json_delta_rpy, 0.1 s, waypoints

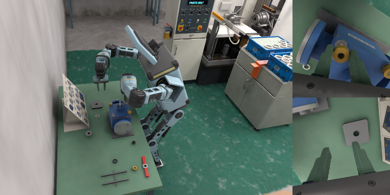R 504 -47 211, 0 0 -100, 100 -1 0, 38. L 329 104 196, 1 -1 -100, -25 97 -1, 28. Base. Camera 649 1460 1357, -26 -73 -63, -96 28 8

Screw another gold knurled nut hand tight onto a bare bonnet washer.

{"right": {"position": {"x": -0.2, "y": 0.0, "z": 0.2}}, "left": {"position": {"x": 0.0, "y": 0.0, "z": -10.5}, "rotation": {"roll": 0.0, "pitch": -0.1, "yaw": 0.0}, "grip": 0.00}, "base": {"forward": 0.4, "left": 0.5, "turn_left": 0.0}}
